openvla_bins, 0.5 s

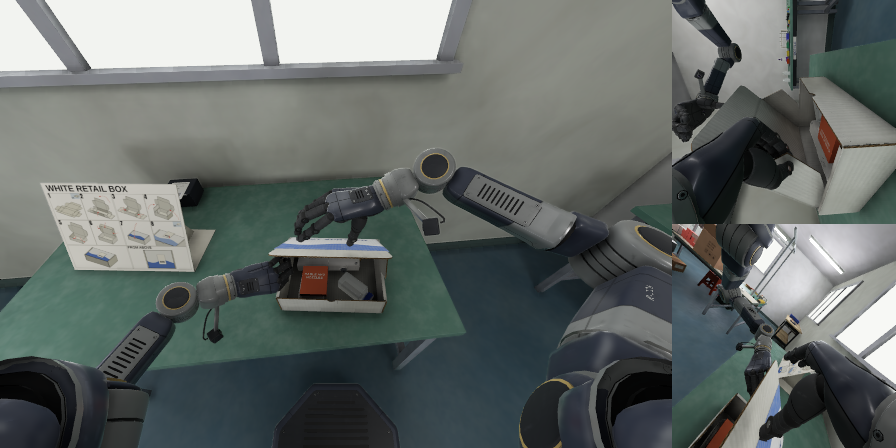R -19 30 468, -46 62 63, -87 -16 -47, 96, tips 15 -12 123, 21 103 125, 4 107 125, -13 107 122, -28 104 102. L -143 124 608, 30 -22 93, -95 2 31, 0, tips 15 -39 123, 20 -53 125, 4 -53 124, -12 -57 120, -27 -53 109. Base. Head 0 48. Camera 1453, 0 -67 -74

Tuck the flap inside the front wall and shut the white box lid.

106 149 129 125 125 127 255 128 128 128 128 128 128 128 128 128 128 128 128 128 128 128 127 129 127 127 129 130 0 123 140 132 128 119 132 128 126 129 128 128 128 131 124 129 128 128 128 128 128
